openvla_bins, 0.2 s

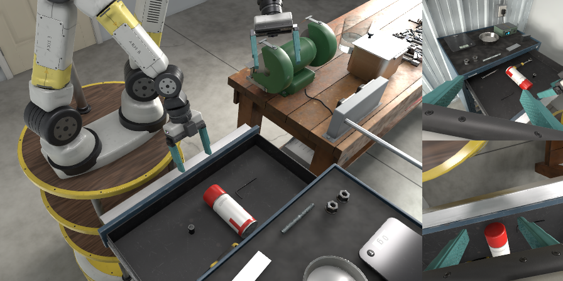R -51 57 1084, 24 84 49, 75 -48 45, 95. L 196 -235 1050, 7 98 -17, -99 9 11, 110. Camera 947, 0 -69 -73

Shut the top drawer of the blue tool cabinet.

104 112 148 139 121 134 220 128 128 128 128 128 128 255
